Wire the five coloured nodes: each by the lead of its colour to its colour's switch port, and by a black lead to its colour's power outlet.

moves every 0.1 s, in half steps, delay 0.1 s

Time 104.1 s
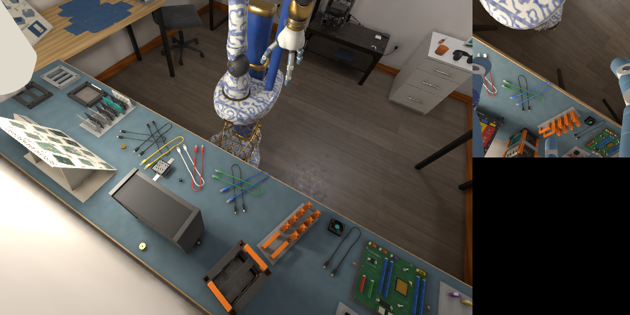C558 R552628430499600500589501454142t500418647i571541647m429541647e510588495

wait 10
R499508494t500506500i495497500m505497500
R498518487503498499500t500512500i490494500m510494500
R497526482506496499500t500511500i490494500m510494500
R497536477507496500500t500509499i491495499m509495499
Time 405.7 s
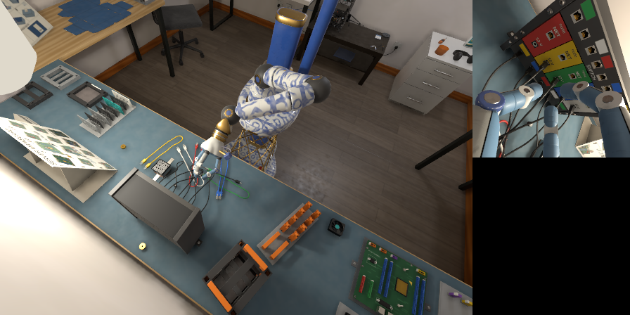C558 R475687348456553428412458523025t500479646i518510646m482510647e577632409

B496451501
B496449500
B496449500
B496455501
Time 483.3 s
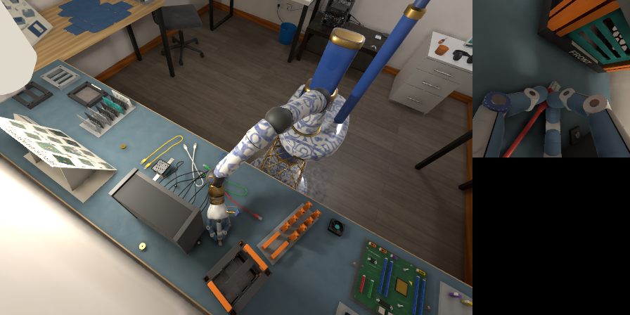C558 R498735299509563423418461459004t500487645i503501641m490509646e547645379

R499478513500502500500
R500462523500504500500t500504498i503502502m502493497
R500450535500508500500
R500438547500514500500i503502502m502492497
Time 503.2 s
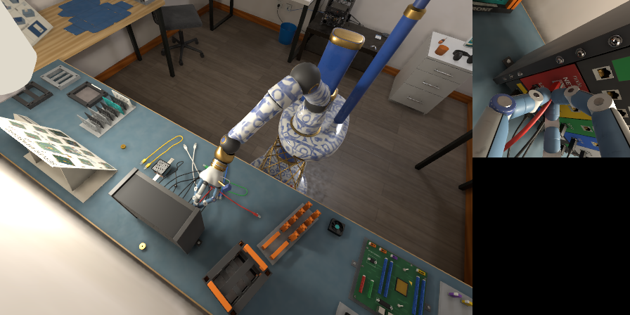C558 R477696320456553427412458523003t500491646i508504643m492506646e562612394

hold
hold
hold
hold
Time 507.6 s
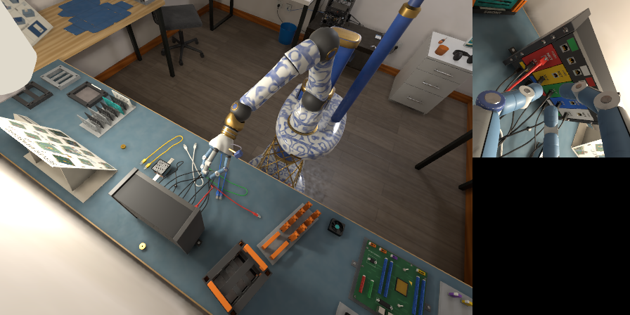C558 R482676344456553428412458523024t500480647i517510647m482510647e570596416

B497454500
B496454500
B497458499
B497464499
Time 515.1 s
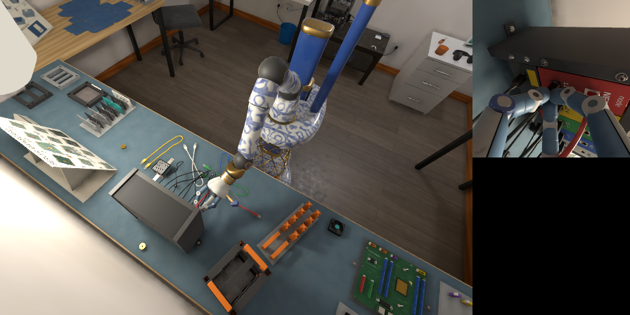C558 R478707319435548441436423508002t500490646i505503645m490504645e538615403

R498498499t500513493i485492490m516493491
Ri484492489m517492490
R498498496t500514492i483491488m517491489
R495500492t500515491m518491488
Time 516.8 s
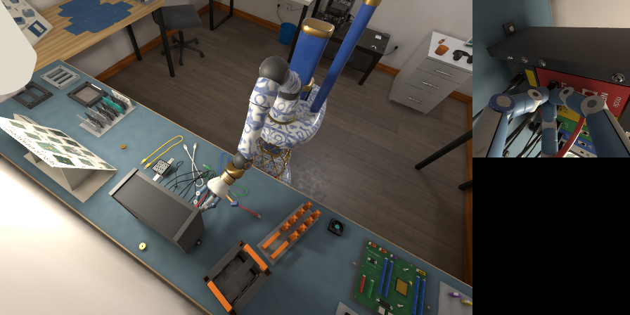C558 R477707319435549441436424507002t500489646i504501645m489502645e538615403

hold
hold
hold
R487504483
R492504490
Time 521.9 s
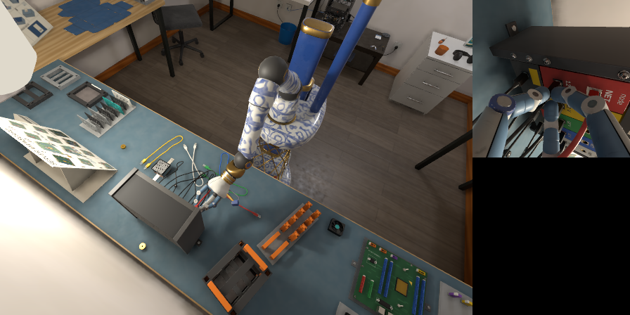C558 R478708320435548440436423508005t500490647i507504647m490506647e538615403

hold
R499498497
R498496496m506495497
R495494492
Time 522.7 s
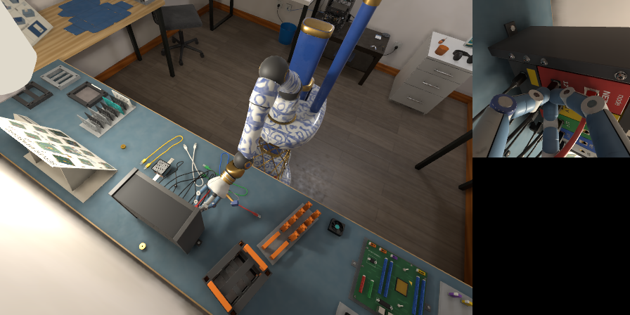C558 R478707319435549441436424507000t500490646i505502645m491504646e538614403

R485498474m507497497
R482498472
R480500471
R480500471
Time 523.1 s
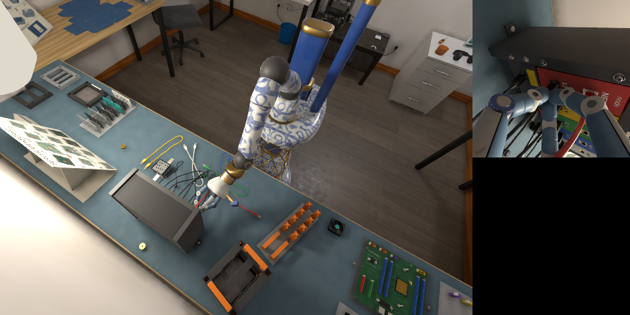C558 R478707319436549442435424507001t500489646i504502645m490503645e539615402

hold
hold
R479500469
R479500466
R475502464
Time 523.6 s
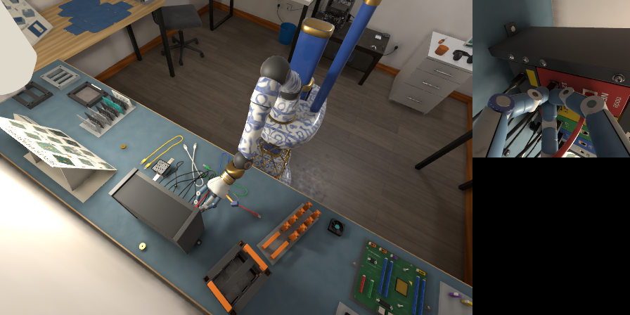C558 R478707319436550442435424507001t500489646i504502645m490502645e539615402

R474502463
hold
hold
Rt500511495i496498497m514500497
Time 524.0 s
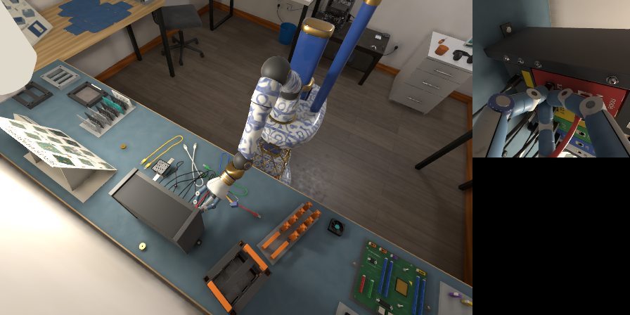C558 R477706318435549442436424507004t500487647i502501644m485499644e539615402

Rt500512495i495497497m516500496
Ri495497497m517499496
Rt500513494i495497497m518499495
R480510471t500514493i495496496m520498494
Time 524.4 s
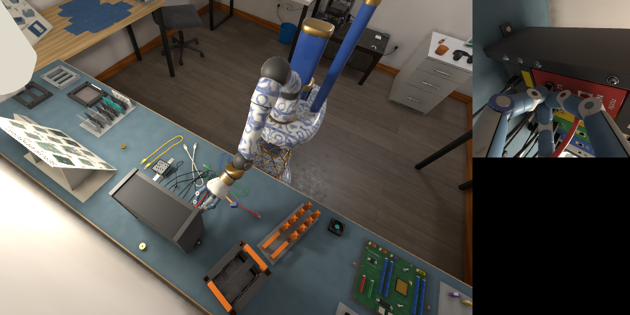C558 R477706318435549442436424507003t500488647i499500642m485500644e539615402

R484510476t500515493i494496496
R489510484t500516493i494496495m522497493
R492510490t500516492i493495494m523496492
R495510497t500516491i492494493m523494490e482506506
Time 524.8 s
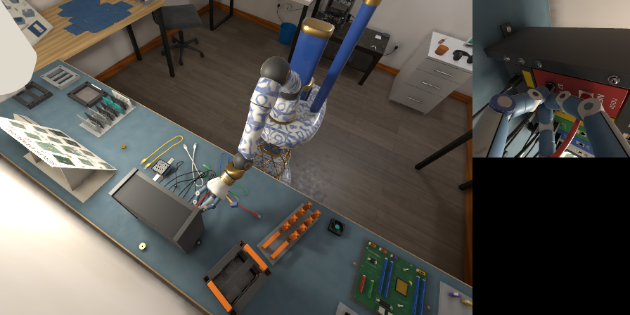C558 R477706318435548441436424508003t500489647i498501642m485501645e539614402

R497510501t500517491i492493493m524493489
R500510504t500517490i491493492m524492487
R500510504t500517490i490491491m525491486
R499508506
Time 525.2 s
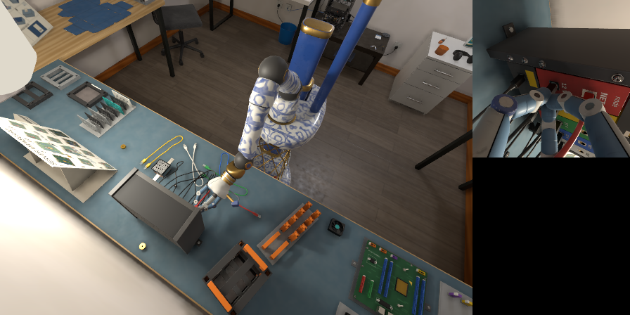C558 R478707319435547440436423508000t500492646i499503642m488504647e538614403

Rt500510494i495494495m518493490
Rt500497499i508501501m504500497
Rt500489501i516507504m494506500
Rt500489501i516507504m493506501
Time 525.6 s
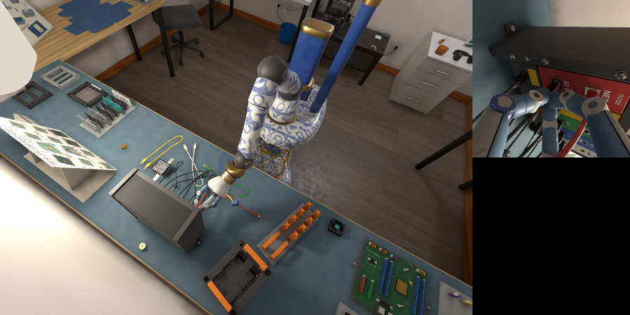C558 R478708320435548441436423508004t500488646i504503642m489505645e537615404

Ri515507505
Ri514508505
Ri505502502m498501500
Ri501500500
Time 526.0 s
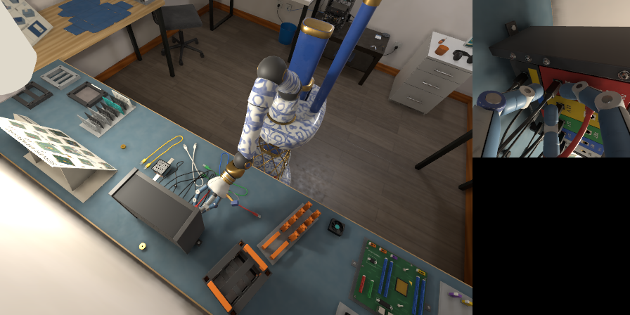C558 R478708320435548440436423508025t500480647i519511647m483510647e537615404

Ri498499500
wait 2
R499498494504502498500
R496494488507504497500
R497492486508504495500
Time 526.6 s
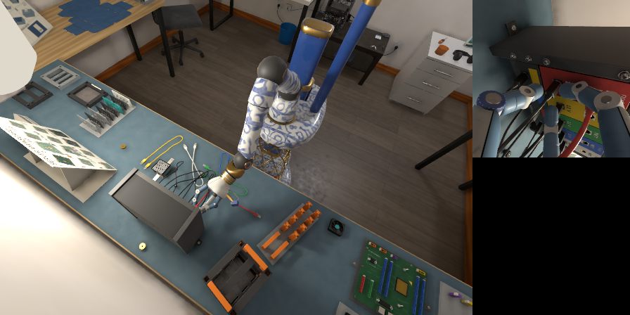C558 R477708319435549442436424507024t500480647i517510647m483510646e539614403

R498494487508504495500
R497494489507504497500
R498496492504502498500
R497498493i503501501
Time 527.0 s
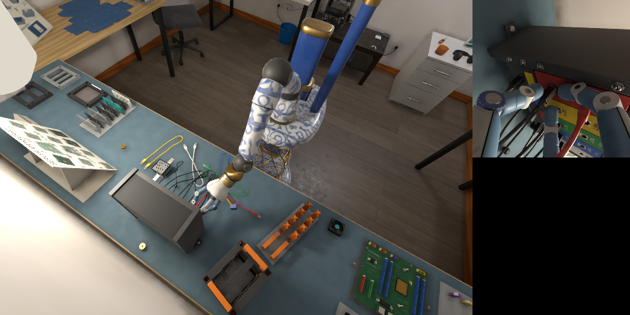C558 R477706317435553446434425505021t500480647i513509645m483510646e542614401

Ri505502501
Ri507503502
Rt500503500i502501502m502499500
Rt500505500i500500502m504498500
Rt500505500i499499502m504498500
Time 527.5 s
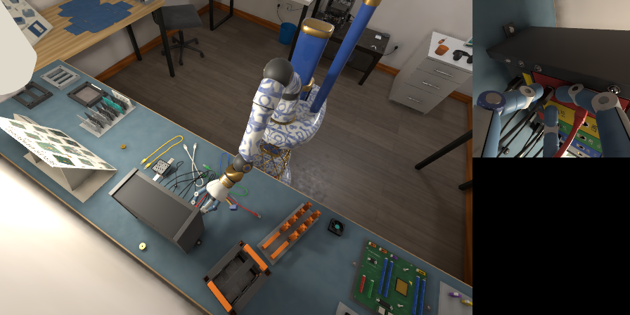C558 R477706317435554446434425505018t500482647i512507645m484509647e542614401

Rt500505500i498499501m504498500
Rt500504500i499499501m504498500
Rt500503499i498499499m504498498
Rt500508496i492495495m510494494
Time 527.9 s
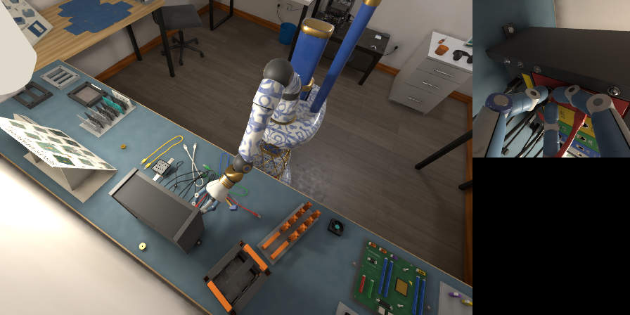C558 R477706316435554446434425505009t500487647i509506646m488507647e542614400

Rt500508495i490494494m511493493
R500500500t500505497i495497497m506495496
Rt500505498m506494496
Ri498498499m507494496
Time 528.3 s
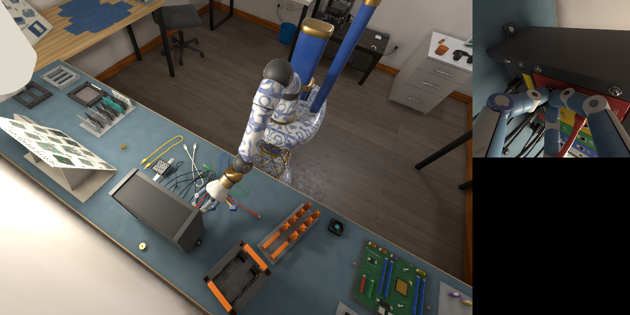C558 R477706316435554446434425505002t500489646i503502643m490507645e542614400

Rt500506498i497498499
Rt500506497
Ri498499499
R502500501t500505498m506494497
R502500504t500504498i499500500
Ri500499500m505495497
R502500504m505494497
R504500505
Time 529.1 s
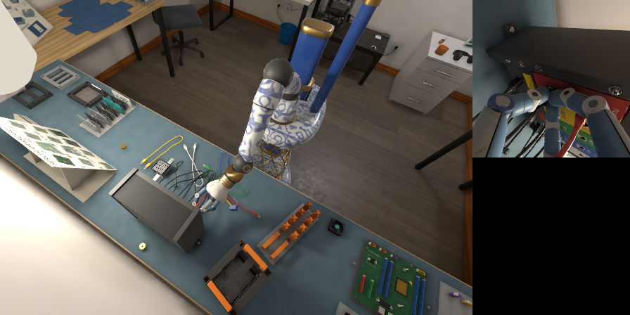C558 R477706316435554446434425505002t500489646i504502644m491508646e542614401

Ri499499499
R502500504
R501500503
hold
R502500504
R503500507
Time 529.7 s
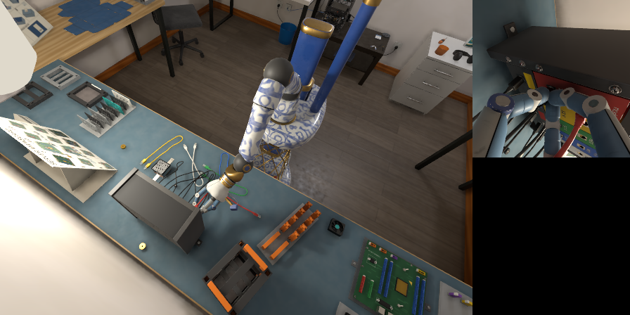C558 R477706317435554446434425505002t500489646i504502643m491508646e542614401

R505500508
hold
R502500504
hold
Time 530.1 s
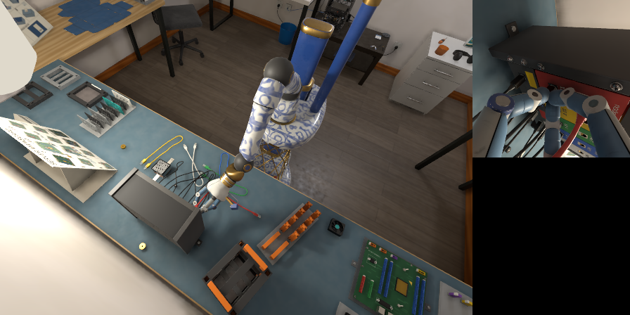C558 R477706318435554446434425505002t500490646i504502643m491508646e542614401

hold
Rt500503499i501500500m503496497
Rt500498500i505503502m499498499
Rt500493501i510506503m494501500
Rt500492501i511506503m493502501
Rt500494501m493502501
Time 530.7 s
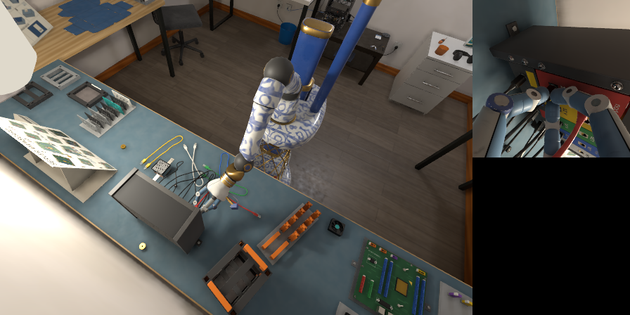C558 R478706318435554446434425505012t500485646i510506646m488508646e542613401

Rt500497500
Ri502501500m499501500
hold
R498500499
R494504494
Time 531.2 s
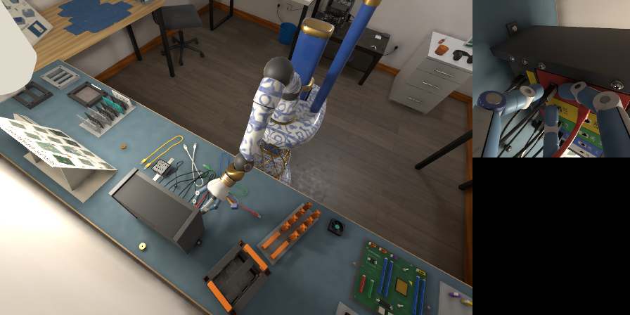C558 R478706318435554446434425505023t500481647i516509647m483510647e542614401

R491506492
R494508491
R494506494
Ri504502502
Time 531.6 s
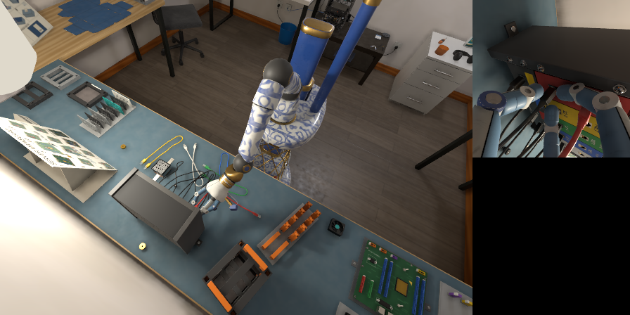C558 R477707317435554446434425505020t500481647i513508645m483510647e541615400

Rt500503500i502501502m503498500
Rt500505500i499500502m504497500
Rt500505500i499499502m505497500
Rt500505500i498499501m500500499
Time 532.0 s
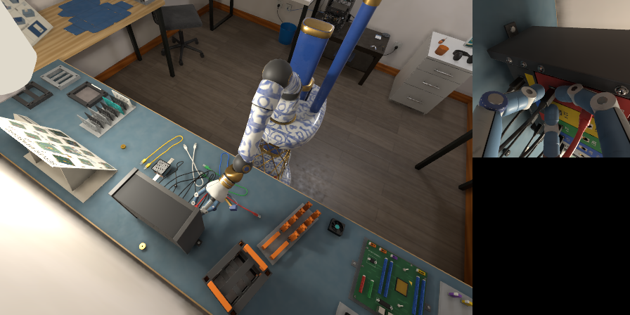C558 R476707317435553446434425505015t500484647i511506646m485509647e541615400

Rt500500499i497498501
Rt500499500i497498501
Ri499499501
Rt500507497i494497496m508495496
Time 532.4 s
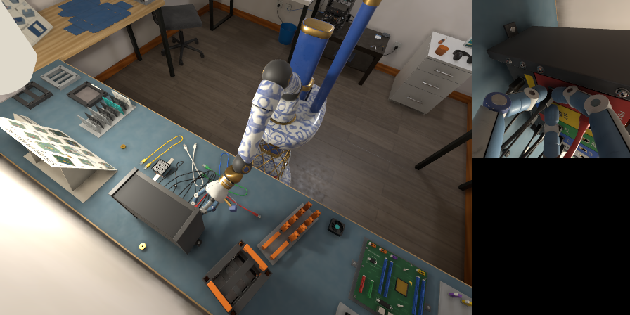C558 R476707316435554446434425505013t500485647i508504647m484510647e541615400

hold
Rt500506498
Ri493496496m508495497
Rt500505498i492496495m509494496
Rt500506497i491495494m510494495
Rt500507497i490495494m511493494
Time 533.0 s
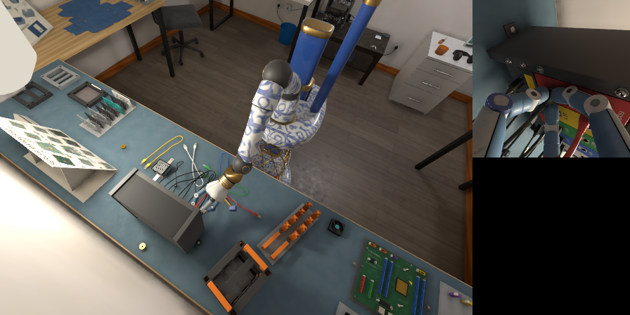C558 R476707316435554446434425505009t500488646i507504645m486509646e541615400

R499502502
R501502503t500508496i489494493m513492493
R501502506t500509495i488494492m514491492
R501502506
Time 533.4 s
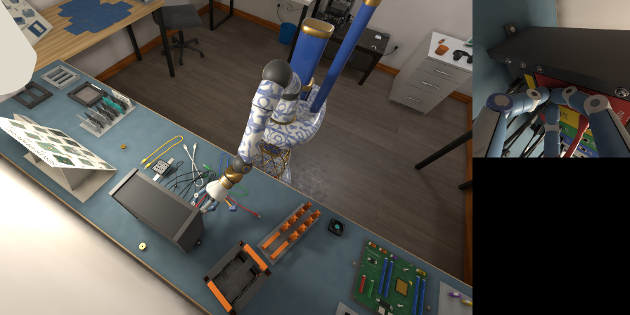C558 R476707316435554446434425505007t500489646i506503645m488509646e541615400

R503502507t500510495i487494492m514489491
R503502507t500511494i486494492m514488490
Rt500512494i486494492m515487490
Rt500513493i486494492m515487489
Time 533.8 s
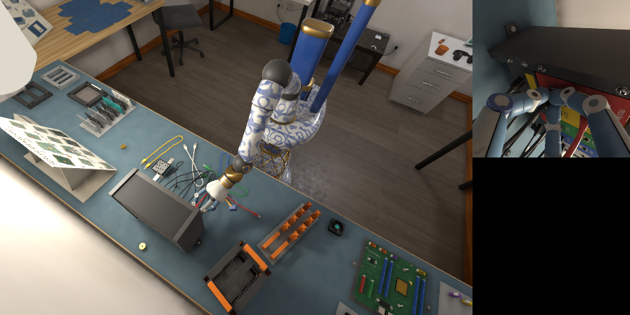C558 R477708317435553446434425505004t500489646i504502644m490509645e541615400

Rt500514492m515486489
R501502506t500515491i486494491m515485488
Rt500516490i485494490m516484487
R502502508
R504502509t500518489i484493488m517482485
R505502510
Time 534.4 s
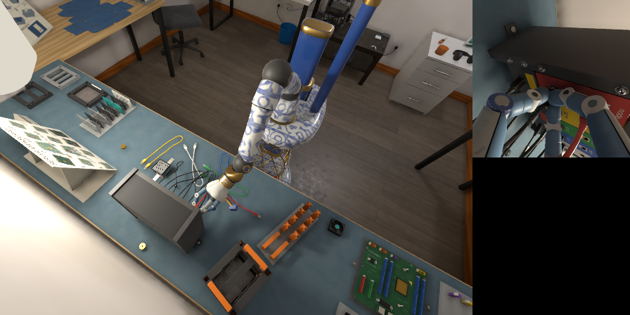C558 R477707317435553446434425505003t500489646i504502644m490509645e541615401

R506502513t500519488i482492487m519481483
Rt500520487m519480482
Rt500521486i483492488m519479482
Rt500520487i481489484m521483482
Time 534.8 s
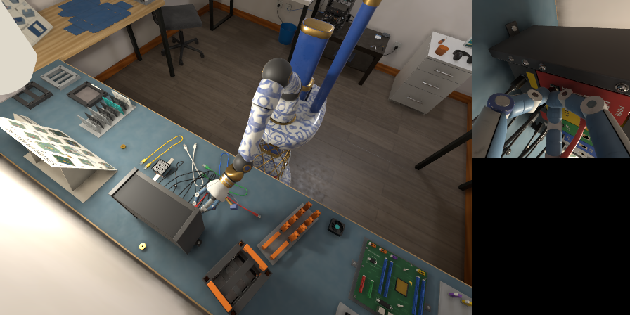C558 R477707317435553446434425505000t500490645i501500642m493510644e541614401

hold
hold
R500504504
R499504502t500519488i483489485m521484482
Rt500513493i491494492m515487489
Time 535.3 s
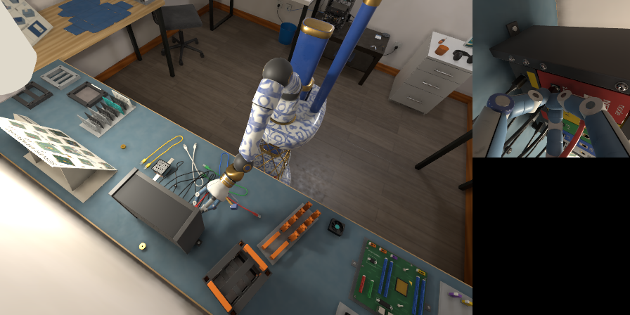C558 R477707318435553446434425506000t500491645i499501641m493510644e541614401

R497504501t500500498i505502501m502495497
Rt500492501i516508505m493501502
Rt500490502i517509506m491501503
Rt500493502
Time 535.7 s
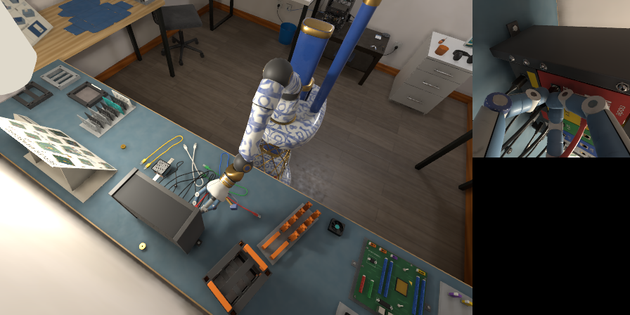C558 R477708318435554446434425505004t500487645i504502642m493511644e541614401

Rt500497501m492498502
Rm497498500
hold
hold
